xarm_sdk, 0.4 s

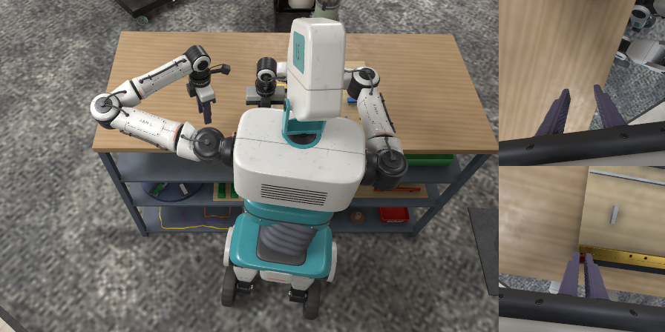R 355 121 51, 0 0 -100, 18 -98 0, 10. L 305 324 109, -1 0 -100, -83 -55 1, 45. Base. Camera -572 52 1206, 53 7 -84, 15 -99 2
right.set_servo_cartesian([354.5, 121.4, 51.3, 179.8, -0.2, 10.2])
right.set_gripper_position(69)
left.set_servo_cartesian([304.6, 324.4, 109.2, 179.6, 0.1, -56.5])
left.set_gripper_position(301)
base.move(0.0, 0.0, 0.0)

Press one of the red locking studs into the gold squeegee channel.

right.set_servo_cartesian([355.3, 121.7, 37.0, 179.9, -0.2, 10.2])
right.set_gripper_position(0)
